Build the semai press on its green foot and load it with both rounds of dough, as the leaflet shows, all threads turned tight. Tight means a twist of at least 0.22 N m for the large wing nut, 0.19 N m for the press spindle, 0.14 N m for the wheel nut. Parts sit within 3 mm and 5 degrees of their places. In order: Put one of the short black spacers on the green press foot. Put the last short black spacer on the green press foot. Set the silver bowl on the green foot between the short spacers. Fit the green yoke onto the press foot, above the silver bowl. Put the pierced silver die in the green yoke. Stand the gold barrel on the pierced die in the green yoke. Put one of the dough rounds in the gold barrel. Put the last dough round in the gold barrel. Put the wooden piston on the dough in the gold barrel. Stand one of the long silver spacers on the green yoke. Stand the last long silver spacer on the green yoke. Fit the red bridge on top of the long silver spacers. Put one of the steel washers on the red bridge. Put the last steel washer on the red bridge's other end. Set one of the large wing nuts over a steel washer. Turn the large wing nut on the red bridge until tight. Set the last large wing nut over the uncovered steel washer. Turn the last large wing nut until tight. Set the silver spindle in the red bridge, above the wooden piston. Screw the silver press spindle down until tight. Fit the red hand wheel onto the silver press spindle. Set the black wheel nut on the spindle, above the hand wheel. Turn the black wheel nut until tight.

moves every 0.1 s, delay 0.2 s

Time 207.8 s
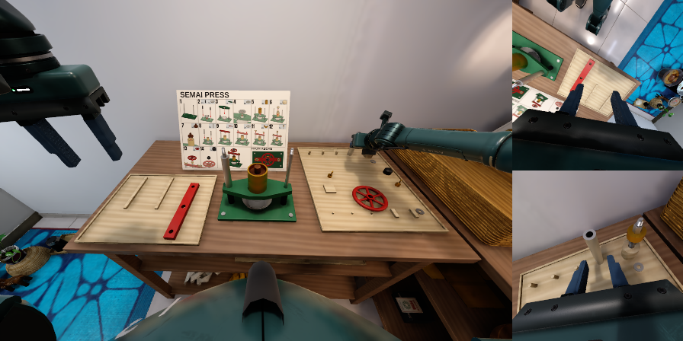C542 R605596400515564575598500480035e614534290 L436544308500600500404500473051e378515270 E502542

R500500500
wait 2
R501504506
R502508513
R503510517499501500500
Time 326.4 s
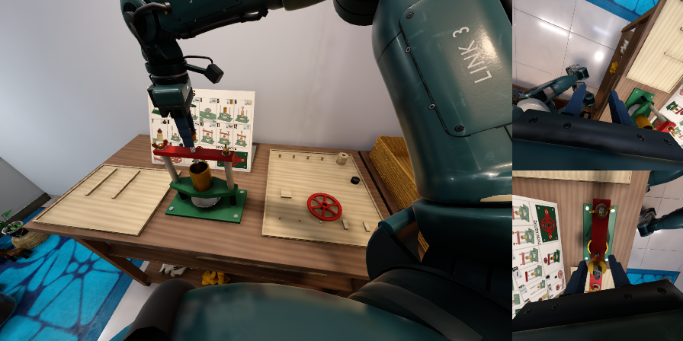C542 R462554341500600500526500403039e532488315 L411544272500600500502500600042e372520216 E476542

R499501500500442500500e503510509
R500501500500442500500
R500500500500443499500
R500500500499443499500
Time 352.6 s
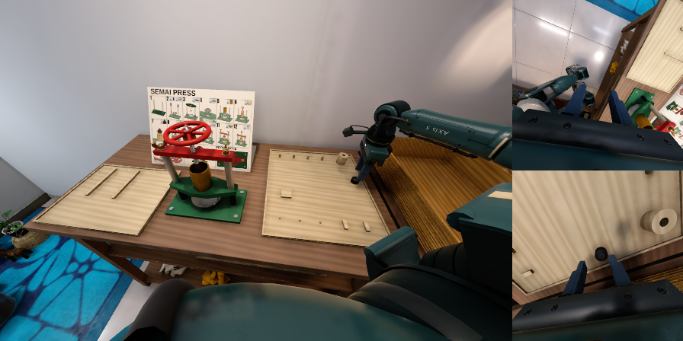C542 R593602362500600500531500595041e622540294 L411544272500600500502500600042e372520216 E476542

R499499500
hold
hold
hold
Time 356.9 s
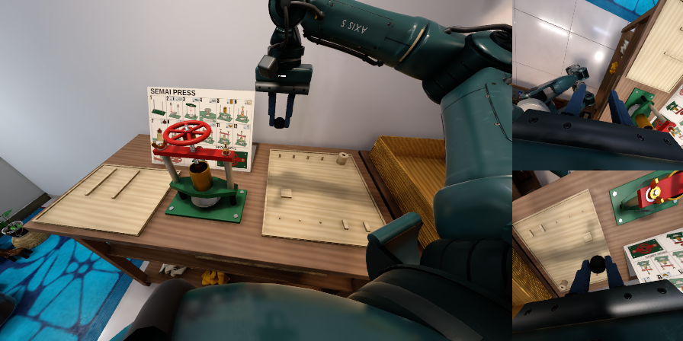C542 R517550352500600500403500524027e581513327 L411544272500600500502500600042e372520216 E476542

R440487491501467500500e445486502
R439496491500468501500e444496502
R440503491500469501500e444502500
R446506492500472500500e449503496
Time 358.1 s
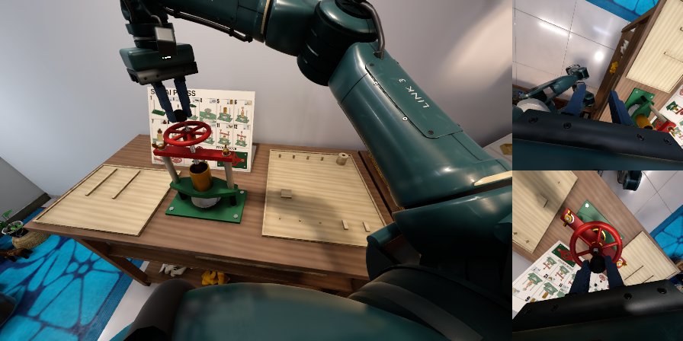C542 R459541344500600500432500426027e529506326 L411544272500600500502500600042e372520216 E476542

R500500500
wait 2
R506501495
R510502490
R509503492
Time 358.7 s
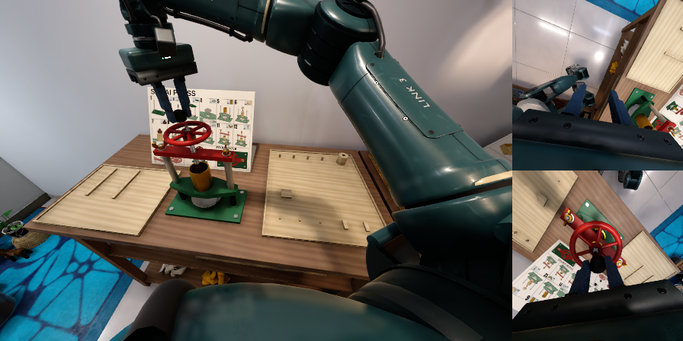C542 R459541344500600500433500426027e530506326 L411544272500600500502500600042e372520216 E476542

R504504497499500500500
R500506500
R499508502
R499509502
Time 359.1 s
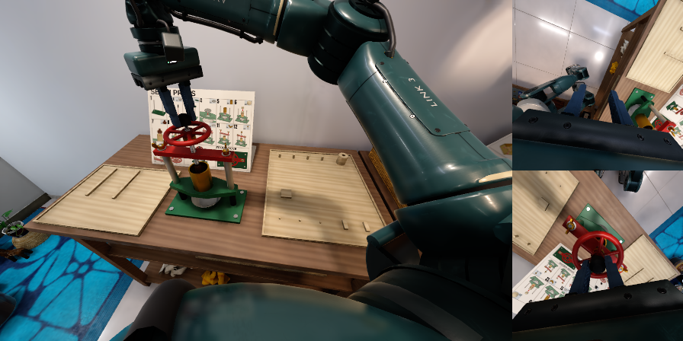C542 R463542341500600500433500426027e534506328 L411544272500600500502500600042e372520216 E476542

R500509501
R500510501
hold
hold
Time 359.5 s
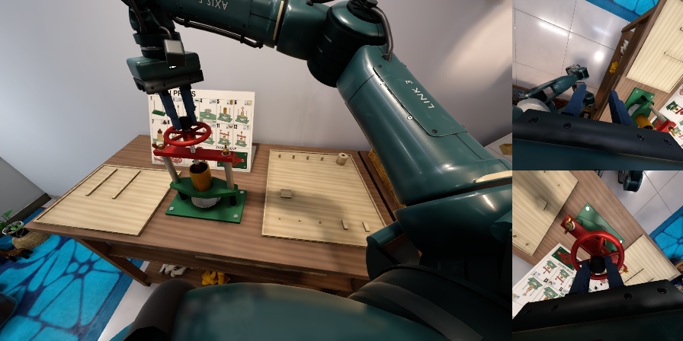C542 R462544341499600500433500426027e534507329 L411544273500600500502500600042e372520216 E476542

R500507501
R500503501
R500503502
R500503503
R499502502
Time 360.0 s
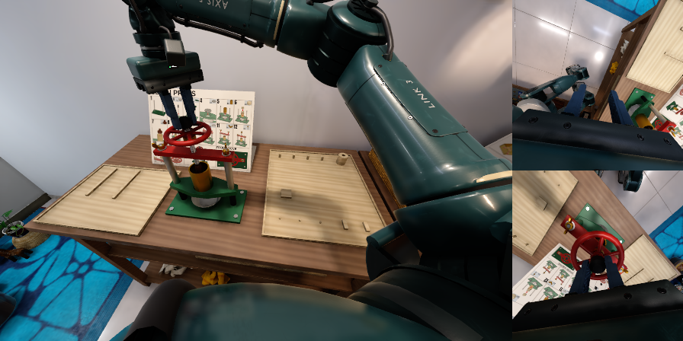C542 R462544341500600500433500426027e534507328 L411544272500600500502500600042e372520216 E476542

hold
R498499500
R498500499
R498500498
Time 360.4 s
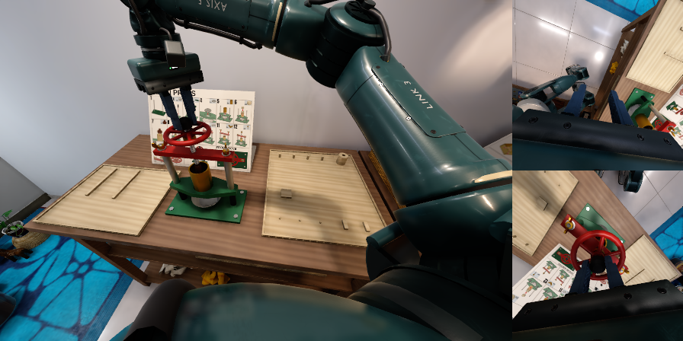C542 R462544342500600499433500426027e534507328 L411544272500600500502500600042e372520216 E476542

R499500498
R500500498
R500500497
R501499498
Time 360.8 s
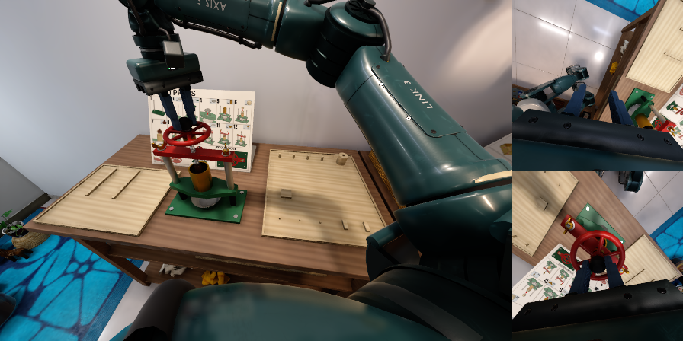C542 R462544341500600500433500426027e533507328 L411544272500600500502500600042e372520216 E476542

hold
R502499499
R502500500
R501500501
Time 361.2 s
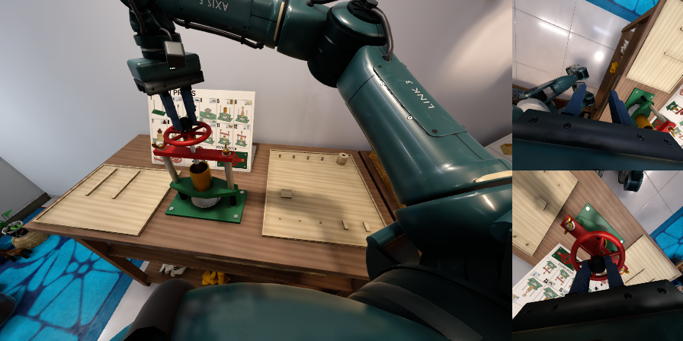C542 R462544341500600500432500426027e534507328 L411544272500600500502500600042e372520216 E476542

hold
R500500501
R499500501
R499502500
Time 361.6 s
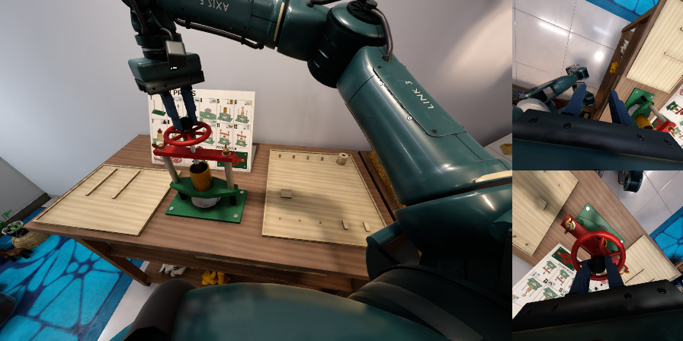C542 R463544342500600500433500426027e534507329 L411544272500600500502500600042e372520216 E476542

R500504499
R500505499
R500504499
hold
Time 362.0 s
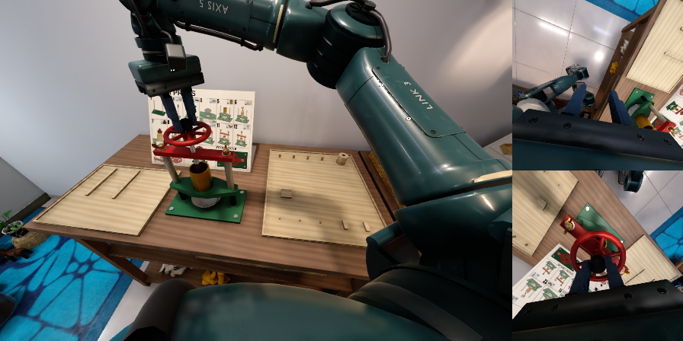C542 R462545341500600500433500426027e534508329 L411544272500600500502500600042e372520216 E476542

hold
R499504500500524500500
R499504500501548500500e501493497
R499504500501558500500e501491496
R499504500501559500500e501492496
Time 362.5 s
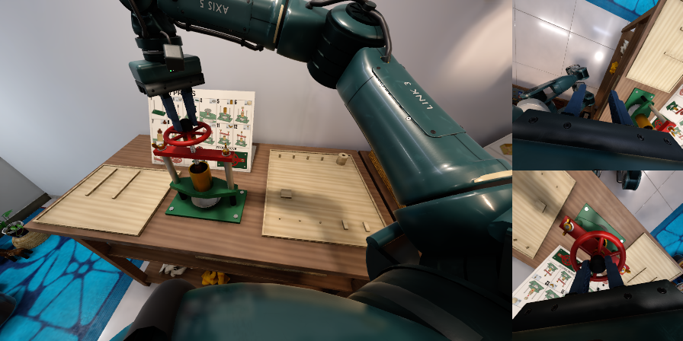C542 R462545342500600500423500436027e534508329 L411544272500600500502500600042e372520216 E476542

R499504501501559500500e500493496
R499504501501559500500e500493496
R499504501501560500500e500493496
R499504501501559500500e500492495
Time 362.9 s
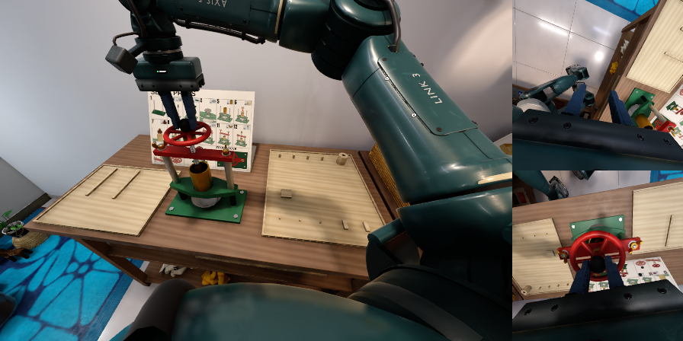C542 R462545342500600500401500516027e534504327 L411544272500600500502500600042e372520216 E476542

R499504501501559500500e500491495
R499504502501559500500e500491495
R500504502501559500500e500491494
R500504502502559500500
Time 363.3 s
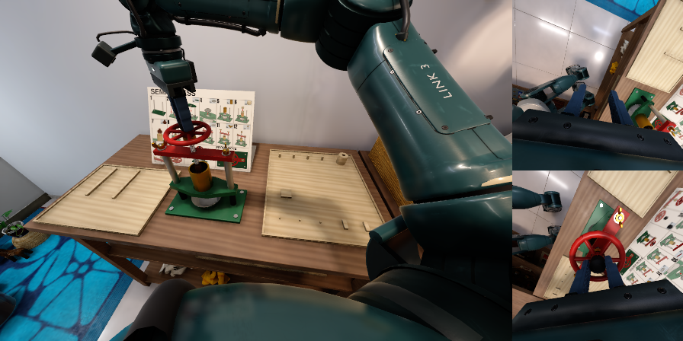C542 R462545342500600499439500580027e534500325 L411544273500600500502500600042e372520216 E476542

R500504502502559500500
R500504502502560500500
R501504502502560499500
R501504502501559499500e498488491
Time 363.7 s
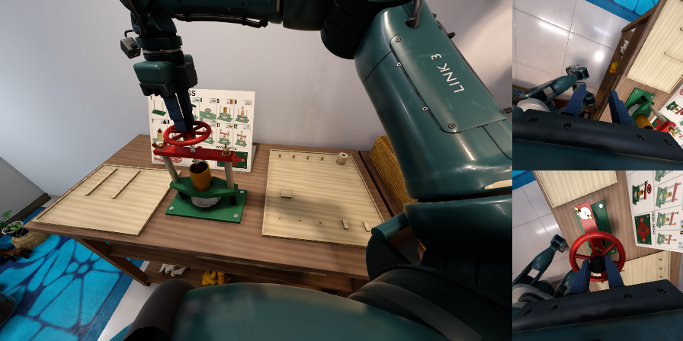C542 R462545342499600499532501595027e534496322 L411544272500600500502500600042e372520216 E476542

R501504502501559499500e497487489
R501504502502559499500
R502504502502560499500
R502504502501559499500
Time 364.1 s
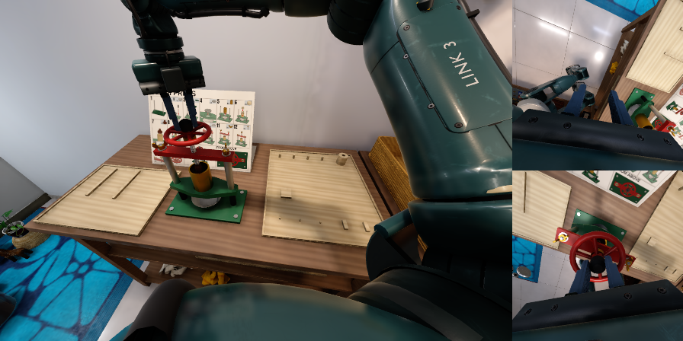C542 R462545342499600499593501536027e533492319 L411544273500600500502500600042e372520216 E476542

R502504502501559499500
R502504501501560499500e497495494
R502504501501559499500e499500499
R502504501501559499500e498498497
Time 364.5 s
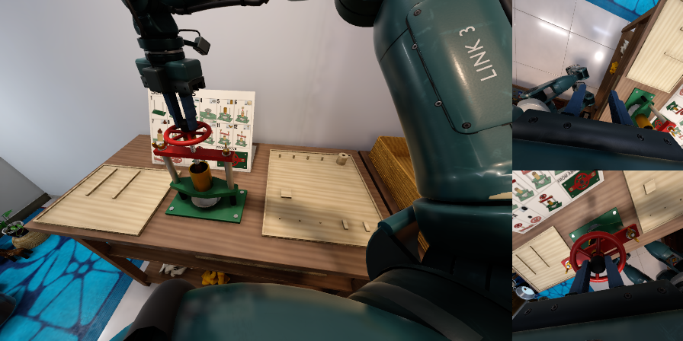C542 R462545342499600500588501452027e532487314 L411544273500600500502500600042e372520216 E476542

R502504501501559499500e495493492
R502504501501555499500e494491489
R501504501501535499500e495494492
R501504501501514499500e497498496
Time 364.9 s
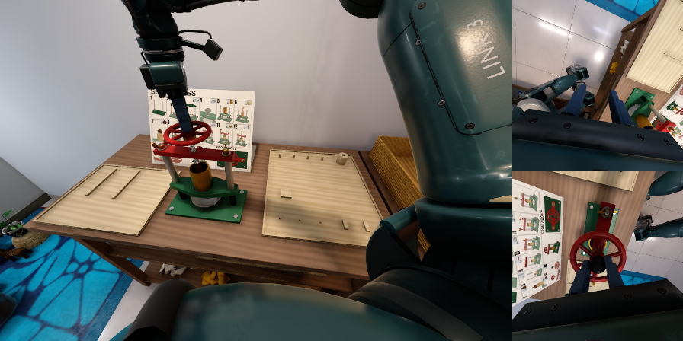C542 R462545342499600500520500402027e532485312 L411544273500600500502500600042e372520216 E476542

Re499499499
hold
R502504501500500499510
hold
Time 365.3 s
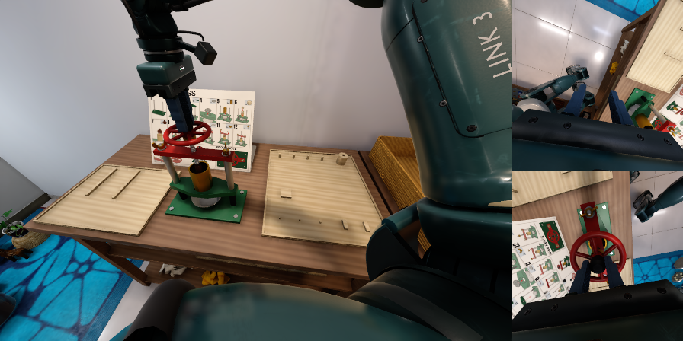C542 R462545341499600500488499401027e530484310 L411544272500600500502500600042e372520216 E476542

R501503501
R500500500501500500500
R499499500501496500500
R499497500500476500500
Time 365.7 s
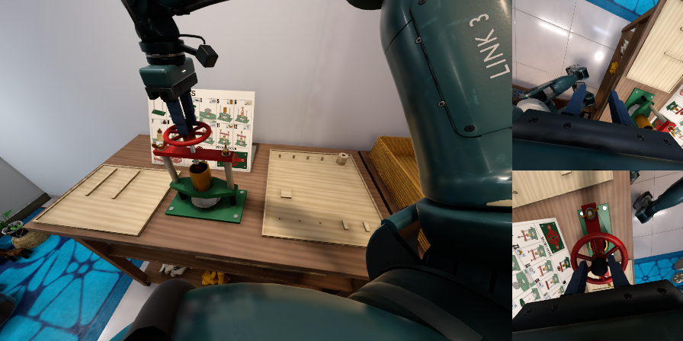C542 R463547342500600499488499401037e530484311 L411544272500600500502500600042e372520216 E476542

R500495501499455500500
R500496501499445500500
R500498501500444500500
R499500500500443500500
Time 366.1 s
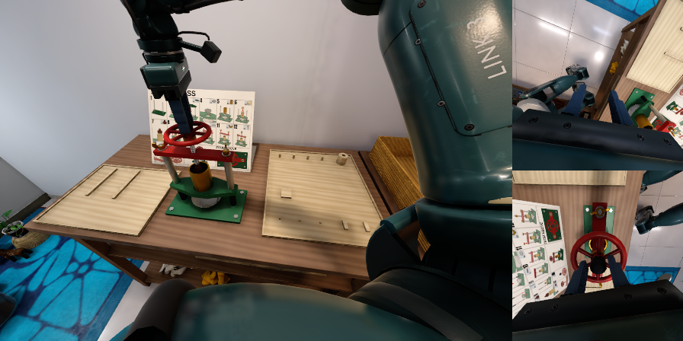C542 R463545342500600500523500403037e531486313 L411544272500600500502500600042e372520216 E476542

R499501500499443499500
R499500500499443499500e501509507
R500500500499443500500
R500500500499443500500
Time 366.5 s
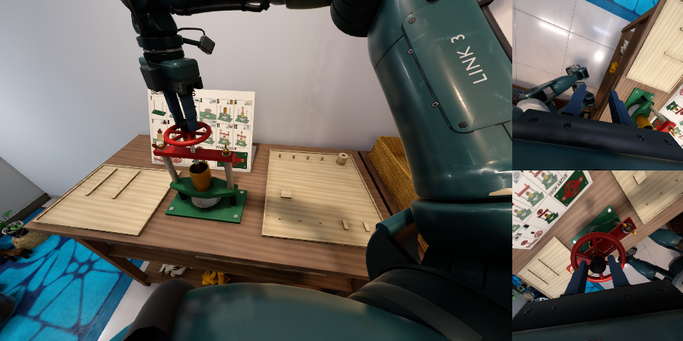C542 R462545342500600500588500452037e533491318 L411544272500600500502500600042e372520216 E476542

R500501500500443500500
R499501499500443500500
R499500499499444500500
R499500500499444500500e500508505
